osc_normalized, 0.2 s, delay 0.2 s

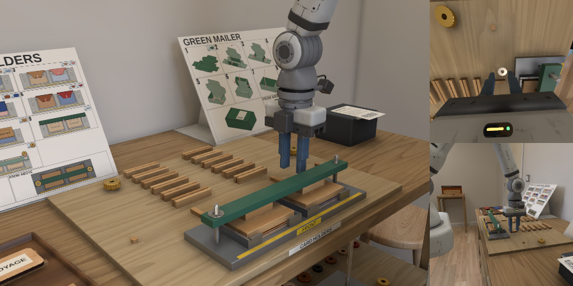R 471 -69 869, 0 0 -100, -99 16 0, 28. Base. Camera 101 644 1191, 59 -74 -33, -79 -62 -2

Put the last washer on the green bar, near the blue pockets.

[0.000, 0.000, 0.000, 0.000, 0.000, 0.000, 0.48, 0.000, 0.000, 0.000]
